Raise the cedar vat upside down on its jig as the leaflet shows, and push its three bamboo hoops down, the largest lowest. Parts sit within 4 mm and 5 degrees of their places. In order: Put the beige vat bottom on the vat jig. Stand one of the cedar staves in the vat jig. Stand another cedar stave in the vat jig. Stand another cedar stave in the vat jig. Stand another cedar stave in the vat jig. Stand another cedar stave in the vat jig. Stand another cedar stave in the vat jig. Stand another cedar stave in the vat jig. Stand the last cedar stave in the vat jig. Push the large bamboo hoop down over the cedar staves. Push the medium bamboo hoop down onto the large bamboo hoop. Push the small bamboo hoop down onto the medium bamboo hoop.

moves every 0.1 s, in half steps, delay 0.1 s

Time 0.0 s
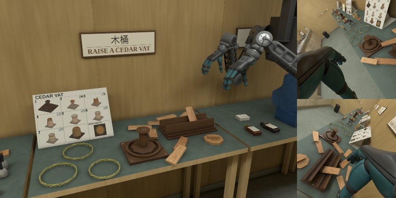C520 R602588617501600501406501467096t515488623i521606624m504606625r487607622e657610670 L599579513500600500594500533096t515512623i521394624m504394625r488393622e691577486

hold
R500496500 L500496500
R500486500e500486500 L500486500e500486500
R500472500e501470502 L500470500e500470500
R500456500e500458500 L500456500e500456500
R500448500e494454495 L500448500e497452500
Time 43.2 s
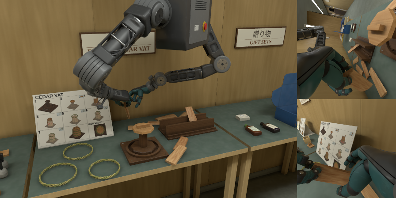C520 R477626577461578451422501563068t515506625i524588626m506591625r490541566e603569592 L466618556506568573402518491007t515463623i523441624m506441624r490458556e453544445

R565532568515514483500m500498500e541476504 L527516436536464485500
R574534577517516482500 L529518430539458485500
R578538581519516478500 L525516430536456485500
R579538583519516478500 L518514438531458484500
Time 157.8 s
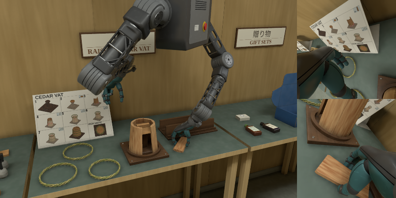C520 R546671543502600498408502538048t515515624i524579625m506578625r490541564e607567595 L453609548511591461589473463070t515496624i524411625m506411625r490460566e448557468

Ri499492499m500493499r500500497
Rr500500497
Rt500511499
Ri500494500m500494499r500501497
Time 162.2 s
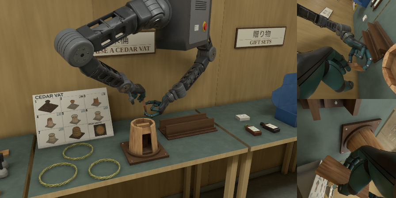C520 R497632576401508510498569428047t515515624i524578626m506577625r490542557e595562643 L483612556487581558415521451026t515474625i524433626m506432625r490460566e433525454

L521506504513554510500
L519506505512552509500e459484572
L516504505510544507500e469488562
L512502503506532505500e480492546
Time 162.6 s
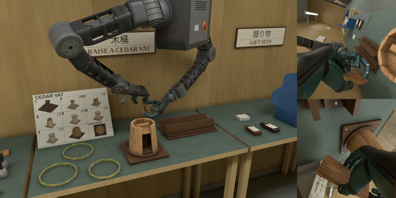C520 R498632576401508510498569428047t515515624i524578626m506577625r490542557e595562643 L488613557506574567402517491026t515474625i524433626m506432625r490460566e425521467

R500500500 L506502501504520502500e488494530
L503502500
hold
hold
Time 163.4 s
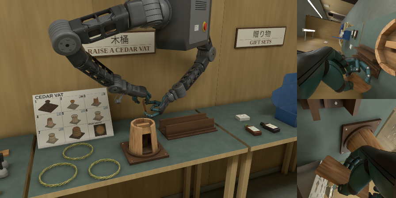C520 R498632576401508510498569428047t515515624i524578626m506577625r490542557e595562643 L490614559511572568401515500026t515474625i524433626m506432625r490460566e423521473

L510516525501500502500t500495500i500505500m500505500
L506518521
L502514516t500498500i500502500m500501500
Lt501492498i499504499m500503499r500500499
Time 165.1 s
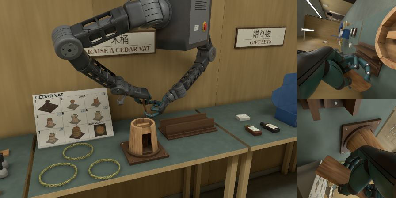C520 R498632576401508510498569428047t515515624i524578626m506577625r490542557e595562643 L491617563511572568401515500008t515464624i524442625m506441624r490460561e423525477

Rt501509499i500496499m500496499r500501499
Rt500503500i500499500m500499500r500500499 Lr500499497
Rt500499500i500501500m500501500r500499500
Rt500497500i500503500m500503500r500499501
Rt500495500i500505500m500505500r500500501 Lr500499499
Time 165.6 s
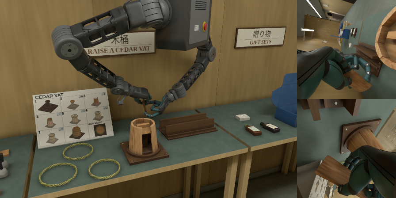C520 R498632576401508510498569428051t514513624i524579626m506579625r490542556e595562643 L491617563511572568401515500008t515464624i524442625m506441624r490459557e423525477

Rt500495500i500505500m500505500r500499504
Rt500498500r500499505
Rr500498506
Rt501496500i499504500m500505500r500499505
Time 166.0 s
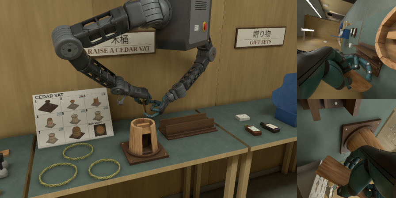C520 R498632576401508510498569428059t514509624i524584626m506583625r490541562e595562643 L491617563511572568401515500008t515464624i524442625m506441624r490458556e423525477

R507500500r500500504
R517498499t500497500
R530498497t500499500
R538496496t500498500i500502500m500502500r500500501
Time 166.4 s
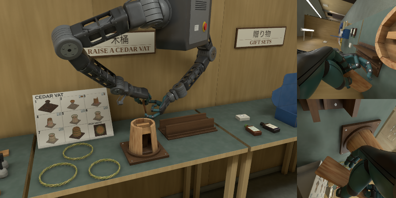C520 R500632575401508510499569428067t515506624i523587626m506588625r490541565e597561643 L491617563511572568401515500008t515464624i524442625m506441624r490458556e423525477

R530496500494506499500
R514496505487512500500t500499500m500501500
R503494508476524498500
R504492512468534497500
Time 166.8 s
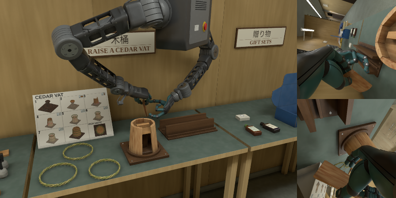C520 R505631576401509514495565424070t515504624i523589626m506589625r490540566e600560643 L491617563511572568401515500008t515464624i524442625m506441624r490458556e423525477

R508488514462540496500
R508488517459544496500
R506488518458544497500
R508488517458544497500
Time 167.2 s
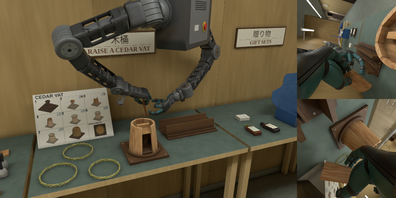C520 R506630580410519538473544414070t515504624i523589626m506589625r490540566e603560640 L491617563511572568401515500008t515464624i524442625m506441624r490458556e423525477

R506486518459544496500
R506486518458544495500
R506486518459544496500
R505486519458544497500
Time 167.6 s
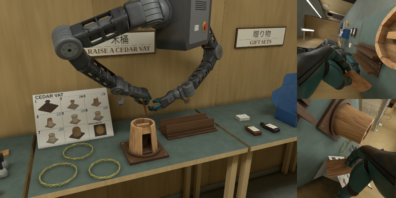C520 R508628584425535556447520417070t515504624i523589626m506589625r490540566e606560637 L491617563511572568401515500008t515464624i524442625m506441624r490458556e423525477

R505486519458544497500
R504484522459544496500
R504486522459544496500
R504486522459544496500
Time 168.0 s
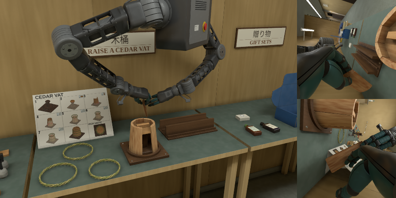C520 R510625589448557564421498438070t515504624i523589626m506589625r490540566e609559634 L491617563511572568401515500008t515464624i524442625m506441624r490458556e423525477

R506486524459544496500e510496493
R506486524459544496500
R505486526458544497500
R506486524458544497500
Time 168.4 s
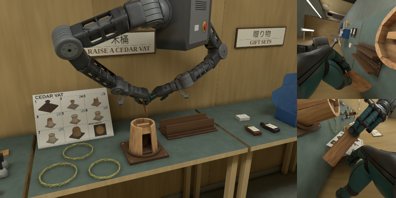C520 R512623593466573559408487464070t515504624i523589626m506589625r490540566e611558633 L491617563511572568401515500008t515464624i524442625m506441624r490458556e423525477

R507486525459544496500
R505486526458544495500 Lt504479491i497512495r500499500
R506486528459544496500
R506488528459544496500 L501498502
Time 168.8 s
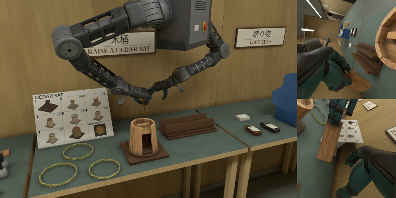C520 R514621597485590542401484498070t515504624i523589626m506589625r490540566e614556632 L491617563511572568401515500007t515464624i524442625m506441624r490457556e423525477

R506488528459544496500 L509494511497494500500
R506488528459544496500 L521486521495486496500
R509488528459542496500 L550478532490474490500
R508492524462540496500e507486512 L577474531486464488500
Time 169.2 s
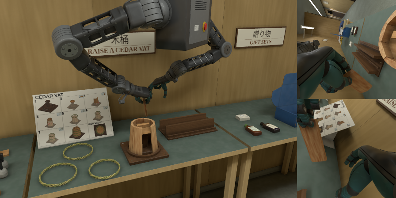C520 R516619602498599514407493536070t515504624i523589626m506589625r490540566e617553632 L496615567506574566402517490007t515464623i524442625m506442624r490457556e423527479

R506492521473530498500 L602474517482456486500
R503496513483520498500 L612478492481454485500
R504498505492510499500 L614484461481452485500
L604490442481450485500e599594416
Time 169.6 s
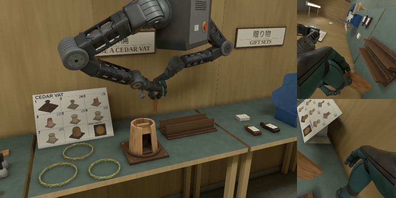C520 R517618605500600500414500551070t515504624i523589626m506589625r490540566e617551634 L514611567497582558410523462007t515464623i524442625m506442624r490457556e433544475

L591494422481450485500e607570397
R500500500500500500500 L576496409481450485500e609540389
L556500396481450485500e599506383
L539502389481450485500e584478390
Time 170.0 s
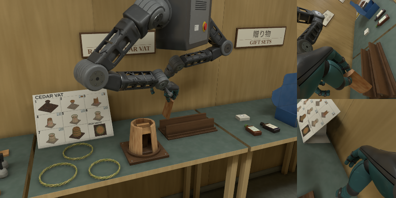C520 R517618605500600499414501552070t515504624i523589626m506589625r490540566e617551634 L531611551488590542432523431007t515464623i524442625m506442624r490457556e454553454

L516504387482452486500e560452401
L499508384482452486500e538434415
L475512388481452485500t502479492i498513495m500509496
L455514396481452485500
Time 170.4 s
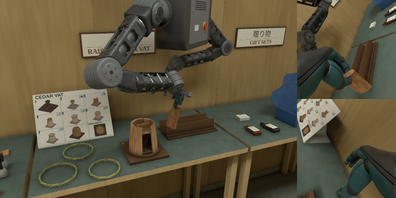C520 R517618605500600499414500552070t515504624i523589626m506589625r490540566e617551634 L533612527486596525461518410007t515464623i524442625m506442624r490457556e462541436

L432518408479450486500
L417522425481450485500
L401528447481450485500
L392532472481452485500
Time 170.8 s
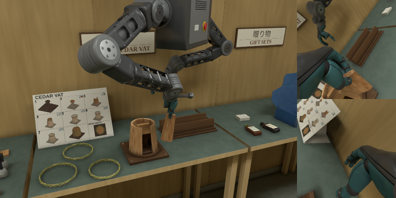C520 R517618605500600499414500552070t515504624i523589626m506589625r490540566e617551634 L519616508491599508495508400007t515464624i524442625m507441625r490457556e460524429

L400536504479454486500
L412536527482458486500
L438530535487468490500
L462522529491478495500
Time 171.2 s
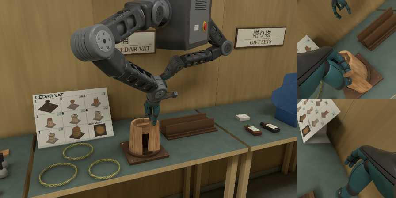C520 R517618605500600500414500552070t515504624i523589626m506589625r490540566e617551634 L500623509502600494526494404007t515464624i524443625m507441625r490457556e457523430

L485512517
hold
hold
hold
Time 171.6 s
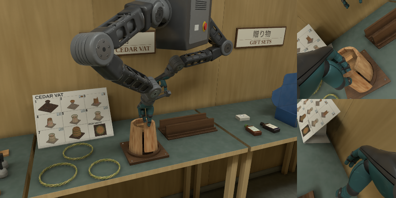C520 R517618605500600500414500552070t515504624i523589626m506589625r490540566e617551634 L497626512503600491533490406007t515464624i524443625m507441625r490457556e456526432

hold
L496502505503498500500t504479492
L494506512506494501500
L491512517507492502500
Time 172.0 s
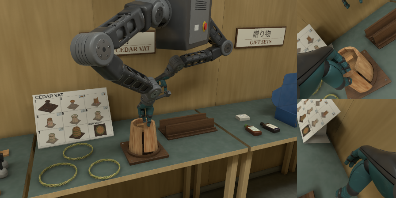C520 R517618605500600500414500552070t515504624i523589626m506589625r490540566e617551634 L496626513503600493534492406007t515464624i524442625m507441624r490457556e456526432

L493516518507492502500e496522511
L494514512
L496512505
hold
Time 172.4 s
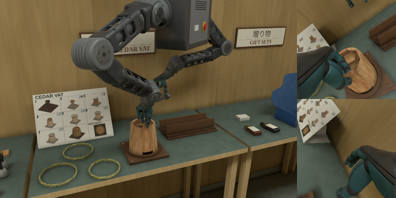C520 R517618605500600500414500552070t515504624i523589626m506589625r490540566e617551634 L495629516502600496538495407007t515464624i524442625m507441624r490457556e456530434

hold
L500500500
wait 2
L500502500
L500506500500502500500
L498508501
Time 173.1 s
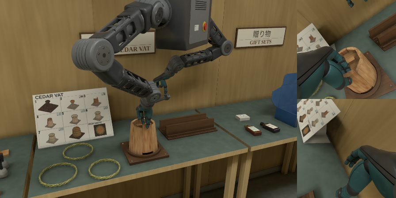C520 R517618605500600500414500552070t515504624i523589626m506589625r490540566e617551634 L495630516502600496537495407007t515464624i524442625m507441624r490457556e456530434

L497510500500502500500
L498510501
L500510500
L500510503
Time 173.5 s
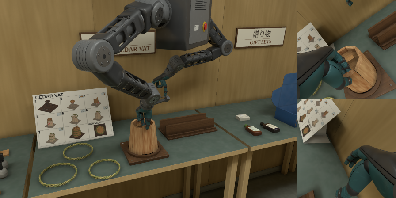C520 R517618605500600500414500552070t515504624i523589626m506589625r490540566e617551634 L495632516502600496536495407007t515464624i524442625m507441624r490457556e456531435

L500510503499500498500
L500510503497500500500
L500508503497500500500
L498506501
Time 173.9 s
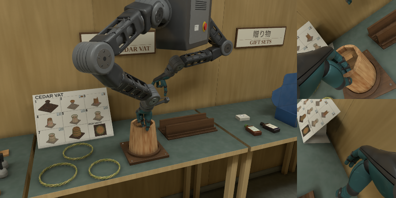C520 R517618605500600500414500552070t515504624i523589626m506589625r490540566e617551634 L495634516503600494536494407007t515464624i524442625m507441624r490457556e456533435

L498504501
hold
hold
hold
Lt502489496i498507497m499505498
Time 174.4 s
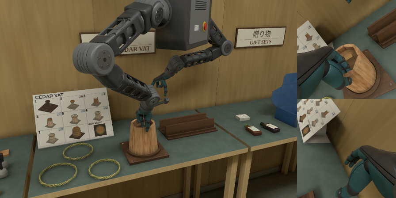C520 R517618605500600500414500552070t515504624i523589626m506589625r490540566e617551634 L495634516503600494536494407007t515464624i524442625m507441624r490457556e456534436

L500498497t500499500i500501500m500501500
L500494497t500502500i500498500m500498500
L502488499i500499500m500499500
L501476502t500502500i500497500m500497500
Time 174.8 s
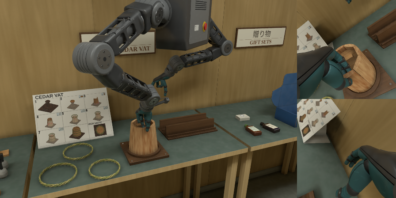C520 R517618605500600500414500552070t515504624i523589626m506589625r490540566e617551634 L495633516503600494536494407012t515467624i524440625m507440625r490457556e456533435

L500466503t500505500i500494500m500494500r500500501
L498464501t500506500i500494500r500502505
L498468501i500495500r500503506
L500466500r500502506
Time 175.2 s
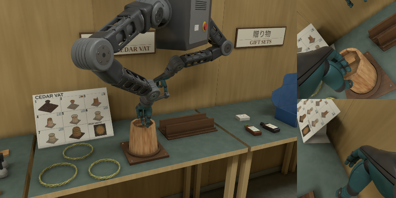C520 R517618605500600499414500552070t515504624i523589626m506589625r490540566e617551634 L495626516503600494536494407024t515473624i524434625m507434625r490460561e455529433

L500462500m499499500r500501505
L500464500i499500500
L500472500r500500502
L500484500
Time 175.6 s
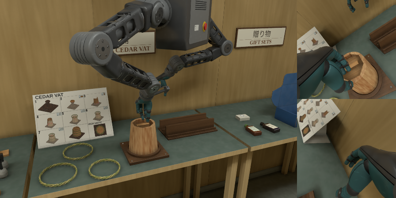C520 R517618605500600499414500552070t515504624i523589626m506589625r490540566e617551634 L495619516503600494536494407025t515473624i523433625m506433625r490460566e455524432

hold
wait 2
B501501498
B505506492
B511513483
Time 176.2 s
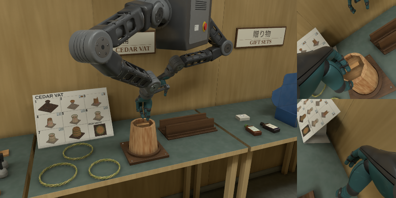C520 R517618605500600500415500552070t515504624i523589626m506589625r490540566e617551633 L494619517503600494536494407025t515473624i523433625m506433625r490460566e454524432

L497498500 B518522473
B523529464
B528537456
B531543449
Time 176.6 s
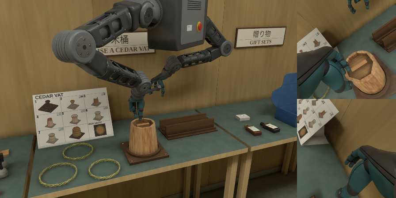C520 R511618602500600499419500559070t515504624i523589626m506589625r490540566e612551621 L481619516502600494529494404025t515473624i523433625m506433625r490460566e431524436

B534550443
B535556438
B534562434
B533566431
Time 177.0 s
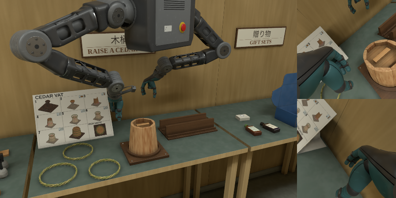C520 R495618595500600499431500573070t515504624i523589626m506589625r490540566e600551596 L451619516501600494510494401025t515473624i523433625m506433625r490460566e390524444

B531568430
B527569430
B522568432
B518566435
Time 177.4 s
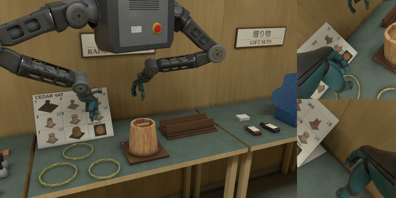C520 R482618586500600499445500583070t515504624i523589626m506589625r490540566e583551566 L424619516500600494493494400025t515473624i523433625m506433625r490460566e347524458

B514562440
B510557446
B507549452
B505541459
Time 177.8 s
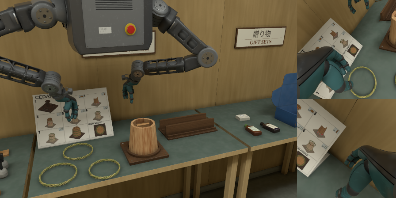C520 R467618575500600499461500592070t515504624i523589626m506589625r490540566e566551540 L397619516499600494475494403025t515473624i523433625m506433625r490460566e316524470

R501500502 B502533467
B500524477
B500514487
hold
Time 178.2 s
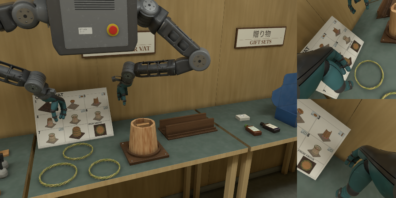C520 R461618570500600499467500594070t515504624i523589626m506589625r490540566e557551528 L388619516499600494469494405025t515473624i523433625m506433625r490460566e303524476

hold
hold
hold
hold
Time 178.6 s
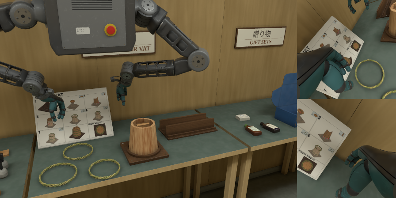C520 R461618570500600500467500595070t515504624i523589626m506589625r490540566e557551528 L388619516499600494468494405025t515473624i523433625m506433625r490460566e303524476

hold
Lt500503501i500496501m500502499
Lt500513503i499484503m499513490
Lt500525502i495472501m499523471
Lt501530499i496472498m500518463
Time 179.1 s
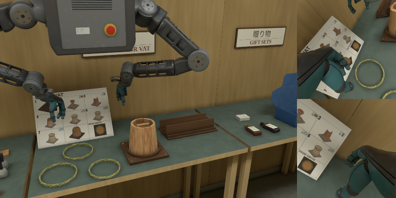C520 R461618570500600500467500595070t515504624i523589626m506589625r490540566e557551528 L388619516499600494468494405039t515486627i522416628m505448611r490460566e303524476

Lt500526496i494478495m501509467
Lt500515497m501501480
Lt500507498i497494498m501501490
Lm500500495
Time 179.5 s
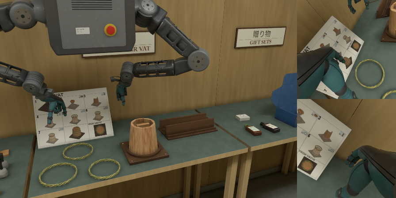C520 R461618570500600500467500595070t515504624i523589626m506589625r490540566e557551528 L388619516499600494468494405071t515512623i516394623m506457576r490460566e303524476

hold
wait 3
Rt500499500i499502500m500497500
Rt500494500i497507500m499483493
Rt500489500i494511500m499461474
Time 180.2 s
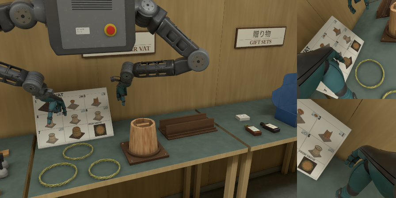C520 R461618570500600500467500595070t515502625i522592626m506583623r490540566e557551528 L388619516499600494468494405072t515512623i516394623m506457574r490460566e303524476

Rt500486499i494510499m500461457
Rt500490498i496509498m498476460
Rm500490477
Ri497506498
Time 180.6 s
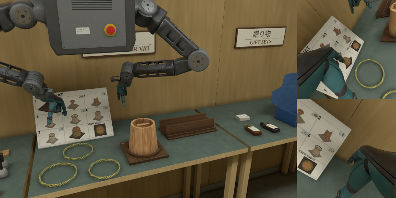C520 R461618570500600500467500595070t515489623i517604624m506544577r490540566e557551528 L388619516499600494468494405072t515512623i516394623m506457574r490460566e303524476

Rt500499500m500500497
hold
hold
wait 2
R494506489t500512502i500489502 L498504494498506494500t500483501i499519502
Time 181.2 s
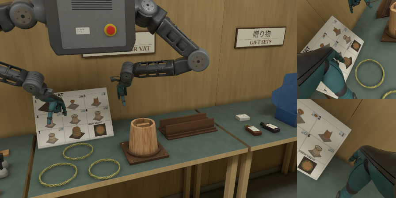C520 R461618570500600500467500595072t515488623i515606624m506544574r490540566e557551528 L388619516499600494468494405072t515512623i516394623m506457574r490460566e303524476

R489512479500500503500 L492508486496512488500
R478520459498500504500t500514501i500485501 L484516472493520478500t500486501i500515501
R473526448498500507500t500510500i500489500 L482522463491528469500t500487500i500511500
R463532432498500507500t500509500i500489500 L476526456489534463500i501508500m500500499
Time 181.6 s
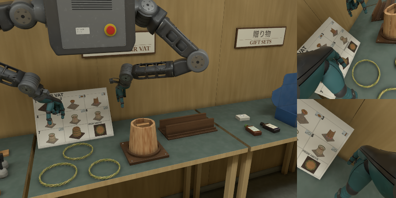C520 R459620565498600499467500595049t515502625i515590626m506544574r490540566e555553523 L387621513509599490458494409045t515495624i515413625m506457574r490460566e302516475

R465534431498500507500t500510500i500491500 L476524456488536461500t500495500i500503500m501500500
R473526448i500496500 L484518467490526470500t500493500i500506500m500500499
R485516471498500504500t500501500i500497500 L492512483494516482500t501483498i501518498m500500497r500499498
R492508483t500501500e496502495 L497506490497510490500t500497500i500505500m499500500r500499500e504502489
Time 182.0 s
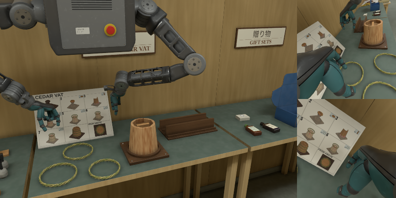C520 R452626553494600498467500595034t515513625i515581626m506544574r490540566e550555516 L383625505527594479440500420030t515484624i515423625m506457573r490460566e301512474

R493506485t500501500 L493506490498508494500t500505500i500494500m500500502r500500501e505502486
R492506486 L493506485497508492500m500500502e503504485
R492508486500500503500t500502499i500496499e494504495 L494508489497508492500e506506485
R492508486t501507499i501491499m501500498r500500498e495502494 L495506491498506491500e508506484
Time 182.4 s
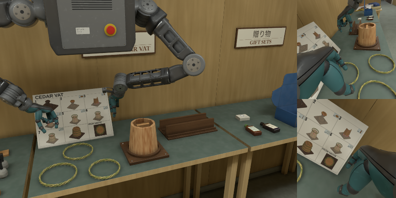C520 R450628549493600497467500595032t515514625i515579625m506544574r490540566e549555515 L382626502531592475435501424031t515485624i515421625m506457574r490460566e302512472

R493508485t500501500i500501500m501500500r500499500 L495506491498506491500e506506485
R492508483498500501500r500500501 L494504492498506491500
R492508486m500500501r500500501 L494504495500506493500
R491508482500500503500 L494508489497508492500
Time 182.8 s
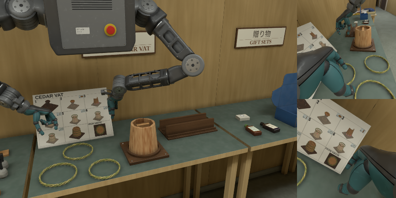C520 R449630546492600497467500595031t515515625i515579625m507544574r490540566e548556514 L381627501535590473432504427032t515486624i515421625m506457574r490460566e303513470

R478520459499500506500 L490518475493510485500
R467534434498500507500 L485528464491510479500
R458540419496500508500 L480536457493494485500
R457540417496498508500 L483542458496474495500
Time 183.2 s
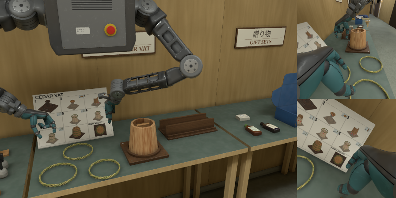C520 R444634537488599496468500595031t515515625i515580625m507544574r490540566e543557508 L380631495542584467429509431032t515486624i515421625m506457574r490460566e305518468

R458542419497498510500 L485546458498456507500
R458542419497500510500 L485548458498448514500
R458542419497500510500 L487548460498444517500e547510426
R458542419496500508500 L488548459498444517500e562516417
